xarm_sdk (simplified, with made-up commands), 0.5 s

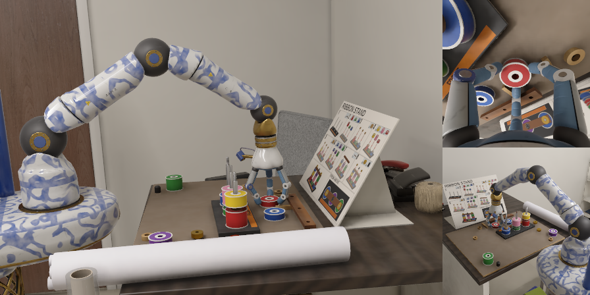R 634 -85 32, 3 0 -100, 100 4 3, 50, tips 0 -35 146, 28 16 146, -28 17 146. Base. Camera 68 -1286 449, 33 92 -20, 94 -35 -5
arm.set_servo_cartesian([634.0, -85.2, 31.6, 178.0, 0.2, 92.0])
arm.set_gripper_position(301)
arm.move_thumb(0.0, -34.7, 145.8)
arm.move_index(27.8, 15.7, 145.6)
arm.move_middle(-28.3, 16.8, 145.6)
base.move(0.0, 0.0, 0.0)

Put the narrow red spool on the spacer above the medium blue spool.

arm.set_servo_cartesian([619.9, -80.9, 108.0, 178.1, 0.3, 95.7])
arm.set_gripper_position(214)
arm.move_thumb(0.0, -24.9, 143.3)
arm.move_index(15.5, 8.6, 141.4)
arm.move_middle(-16.3, 9.7, 141.7)
base.move(0.1, 0.1, 0.0)
